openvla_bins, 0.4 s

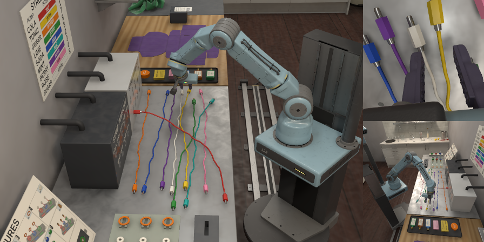R 7 -167 2067, 12 50 86, 98 9 -18, 30. Base. Camera 1128, -3 -81 -58

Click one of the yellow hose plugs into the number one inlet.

130 129 132 128 128 128 108 128 128 128
